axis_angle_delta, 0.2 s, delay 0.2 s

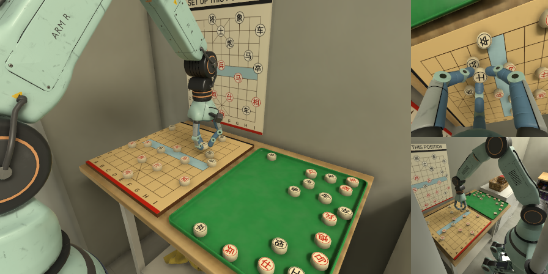R 472 -5 65, -1 0 -100, -54 84 1, 26, tips 0 -19 146, 18 10 146, -19 11 146. Base. Camera -104 -380 413, 76 49 -43, 52 -85 -4

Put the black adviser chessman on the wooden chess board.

position: 7.8 6.4 -0.7; rotation: 0.07 -0.09 0.99 6.6; gripper: 1.1; thumb: 0.0 0.3 -0.1; index: -0.5 -0.3 -0.2; middle: 0.6 -0.2 -0.2
base: 0.0 0.0 0.0
